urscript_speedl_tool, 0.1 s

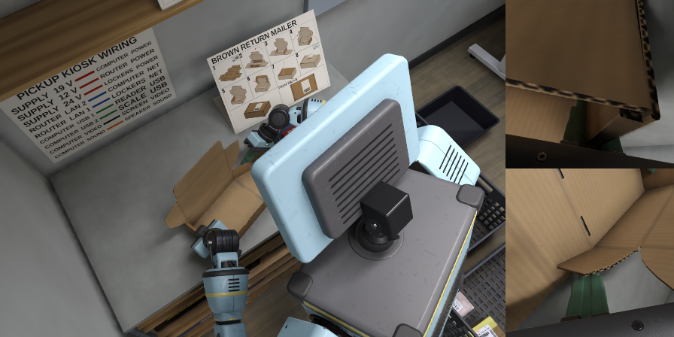R -108 1288 713, -60 67 -44, -54 -74 -40, 0. L -252 1300 458, -48 79 38, -62 0 -79, 9. Base. Camera 2134, -6 88 47, 100 6 0

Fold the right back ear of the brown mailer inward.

speedl(in_tool([0.125, 0.030, 0.035, 0.12, -0.50, 0.50]), a=5) # right
rq_move(255) # right
speedl(in_tool([0.000, 0.000, 0.000, 0.00, 0.00, 0.00]), a=5) # left
rq_move(255) # left
set_base([0.000, 0.000, 0.00])
